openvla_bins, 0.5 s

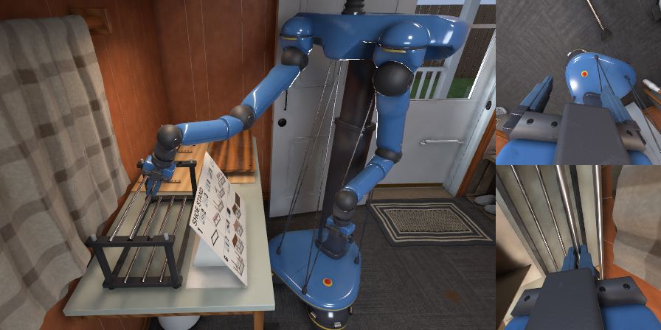R -329 90 958, -40 79 47, -92 -33 -22, 11. L 353 319 1112, 1 86 50, -68 -36 63, 94. Base. Camera 1549, -1 -86 -50

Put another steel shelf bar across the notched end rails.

128 135 129 125 128 129 0 128 128 128 128 128 128 255 128 128 128
